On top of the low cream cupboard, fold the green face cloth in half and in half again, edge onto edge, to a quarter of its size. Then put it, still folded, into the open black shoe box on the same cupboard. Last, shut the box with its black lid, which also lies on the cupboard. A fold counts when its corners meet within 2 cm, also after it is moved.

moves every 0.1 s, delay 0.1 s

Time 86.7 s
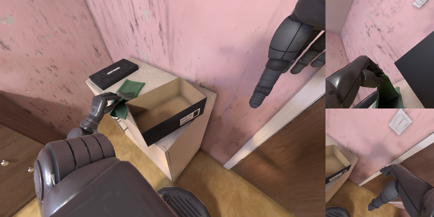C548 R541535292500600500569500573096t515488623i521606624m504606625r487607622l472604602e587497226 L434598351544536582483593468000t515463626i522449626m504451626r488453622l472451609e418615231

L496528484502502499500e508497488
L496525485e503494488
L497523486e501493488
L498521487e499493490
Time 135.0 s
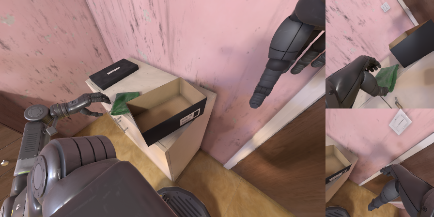C548 R542535292500600500569500573096t515488623i521606624m504606625r487607622l472604602e587497226 L418600346548582530429557459065t515493625i521413625m504413625r487412622l473412609e390596253

L512497521495513514500t500502500i500498500m500498500r500498500
L512499523495513514500
L513500524495513515500t500502500i500498500m500498500r500498500l499495498
L513501523496512515500
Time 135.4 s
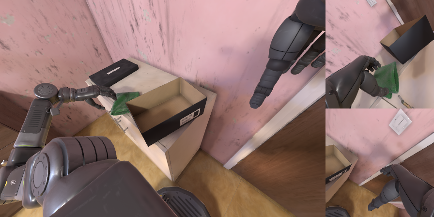C548 R542535292500600500569500573096t515488623i521606624m504606625r487607622l472604602e587497225 L422601355535592515413538470069t515495625i521411625m504411625r487411622l473413610e383586270

L514502522496512515500t500503500i500498500m500498500r500498500l499494498
L514502522496513515500
L514502522496513514500t500503500i500497500m501497500r500497500l500495498e504480546
L513504520497512514500r500498500e507484542
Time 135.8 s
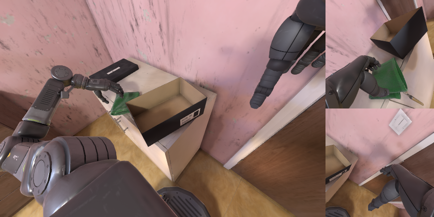C549 R542535292500600500569500573096t515488623i521606624m504606625r487607622l472604602e587497225 L426602363518598505403518485074t515498625i521409625m504409625r487408622l473409608e383577287

L513506517497511513500l500497499
L512510512498509511500
L511511507499507508500
L508510503499505505500
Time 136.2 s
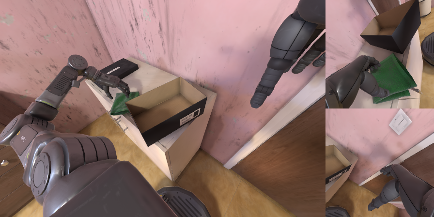C549 R542535292500600500569500573096t515488623i521606624m504606625r487607622l472604602e587497225 L430606368503600500400503498077t514499625i521407625m504408625r487407622l473406607e385571298

L505507500500503503500
hold
L501501499
hold
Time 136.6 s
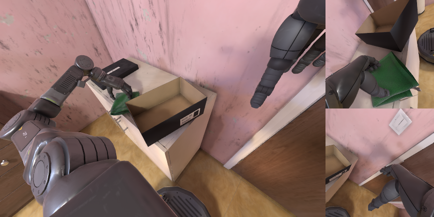C549 R542535292500600500569500573096t515488623i521606624m504606625r487607622l472604602e587497225 L431608369500600500400500501077t514499625i521407625m504408625r487407622l473406607e386570300

hold
hold
L502501499
L503503499
L504507499
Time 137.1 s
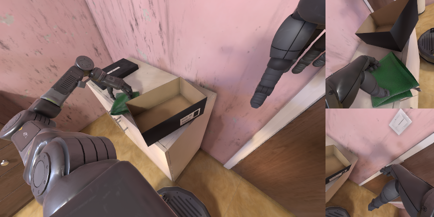C549 R542535292500600500569500573096t515488623i521606624m504606625r487607622l472604602e587497225 L431609368500600500400500501077t514499625i521407625m504408625r487407622l473406607e386571300

L504508500
L503510500i500501500m500501500r500502500l500502501
L502509500t501494500i499504500m500502500r500505500l500505502
L501506499t501487501i499507501m500504500r500505500
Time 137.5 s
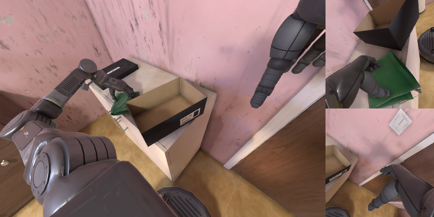C549 R542535292500600500569500573096t515488623i521606624m504606625r487607622l472604602e587497225 L432613369500600500400500501075t515499625i521409625m504408625r487409622l473408608e386571300

L500504499t501484500i500508500m500505500r500504500l500504501
L500502499t500490500r500504500l500504500
Lt500497500r500505500l500504500
Lt500499499i500504500m500505500r500508500l500506500
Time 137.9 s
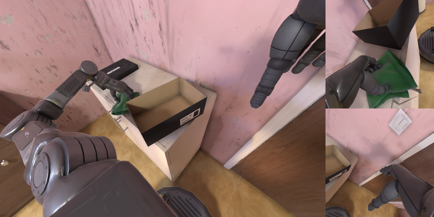C549 R542535292500600500569500573096t515488623i521606624m504606625r487607622l472604602e587497225 L432614369500600500400500501058t515487625i521415625m504413625r487414622l473414609e386571300

Lt500500499i500504500r500507500l500506500
Lt500501499
Lt500499500i500503500m500504500r500505500l500504500
Li500503500
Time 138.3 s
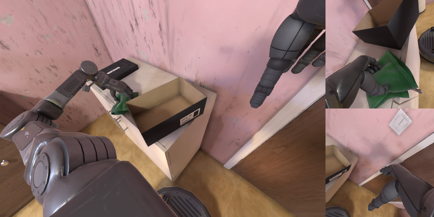C549 R541535292500600500569500573096t515488623i521606624m504606625r487607622l472604602e587497225 L432614369500600500400500501054t515487624i521419626m505419625r487423622l473422609e386571300

Lt500499500l500502500
Lm500502500r500503500l500502500
Li500502500
hold
Lr501500500l500499500
Lt500498500r500497500l500497500
Lt500492500i500504500m500502500r500501500l499500500
Lt501482498i500509499m500504500l500501500
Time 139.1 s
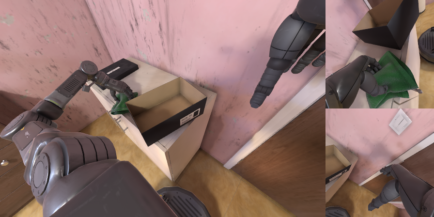C549 R541535292500600500569500573096t515488623i521606624m504606625r487607622l472604602e587497225 L432614369500600500400500501053t515487624i521420626m505420625r488423622l473421609e386571300

Lt502473495i500514498m500507499l500502500
Lt502475494i500515498m500509499r500504500l500504500
Lt501482495i500513498m500509499r500506500l500506500
Lt501490497m500507499r500507500l500507500
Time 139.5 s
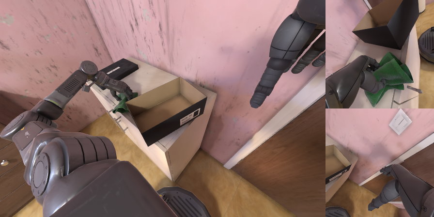C549 R541535292500600500569500573096t515488623i521606624m504606625r487607622l472604602e587497225 L432614369500600500400500501024t516467622i521429625m505427624r488427622l472425609e386571300

Lt500492498m500506499r500506500l500506500
Lr500505500l500504500
Lt502480493i499514496m500508498l500503500
Lt502476491i499516496m500509498r500503500l500502500
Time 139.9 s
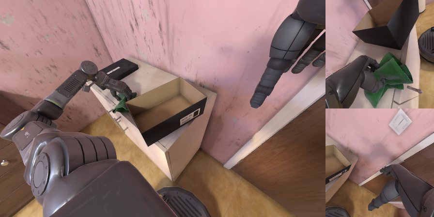C549 R542535292500600500569500573096t515488623i521606624m504606625r487607622l472604602e587497225 L432614369500600500400500501018t516466622i521433625m504432624r487433622l472433609e386572300

Lt503475490i499517495m500509498l500502500
Lt503475489i500518495m500509498r500504499l500502500
Lt503474489i500518495m500510498r500504499l500503500
Lt503474488r500505499
Lt503473488i499519494m500510497l500503500
Lt503472488m500510497r500504500
Li499519494m500510497r500504500l500502500
Lt503472487i499520494m500511497
Lt503471487r501504499l500502500
Lr501504499
Li500521493m501511496r500505499
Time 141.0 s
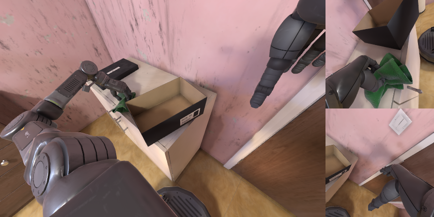C549 R541535292500600500569500573096t515488623i521606624m504606625r487607622l472604602e587497225 L432614369501600500400501501016t516466623i520435626m504435625r487438622l472439609e386571300

Lt503470486l501502500
L500498500m501512496
L500494499t503469486
L500488499
L500481499i498521493r501504499
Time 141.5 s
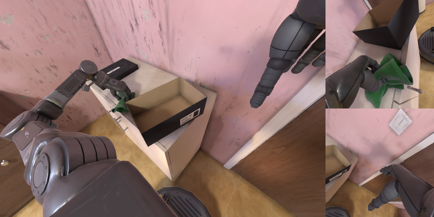C549 R541535292500600500569500573096t515488623i521606624m504606625r487607622l472604602e587497225 L432613369500600500400500501015t516466623i522436626m505436626r487439622l473441609e386571300

L501477500t503468485i498521492l500501500e500492504
L501476499m500512495
L501481499
L501486499i500521492
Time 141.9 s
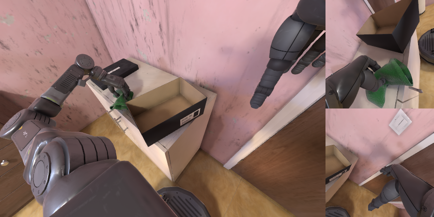C548 R542535292500600500569500573096t515488623i521606624m504606625r487607622l472604602e587497225 L433605369500600500400500501015t516466623i520436626m504436626r487440622l473442609e386570301

L501492500
hold
hold
Lr500504499
